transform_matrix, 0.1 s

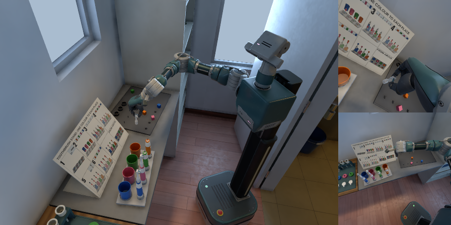R 608 -253 187, 1 0 -100, 83 -56 1, 5, tips 15 32 124, 16 57 126, 7 45 63, -10 43 56, -22 42 51. Base. Camera 749 643 1002, -26 -70 -66, -94 33 2
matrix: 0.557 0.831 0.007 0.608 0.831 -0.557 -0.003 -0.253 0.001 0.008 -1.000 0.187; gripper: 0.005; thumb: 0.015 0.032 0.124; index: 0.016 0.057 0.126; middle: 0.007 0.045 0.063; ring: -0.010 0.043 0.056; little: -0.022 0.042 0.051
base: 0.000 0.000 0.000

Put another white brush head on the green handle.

matrix: 0.535 0.845 -0.004 0.611 0.845 -0.535 -0.003 -0.199 -0.004 -0.002 -1.000 0.204; gripper: 0.000; thumb: 0.017 0.045 0.120; index: 0.018 0.044 0.121; little: -0.021 0.042 0.051
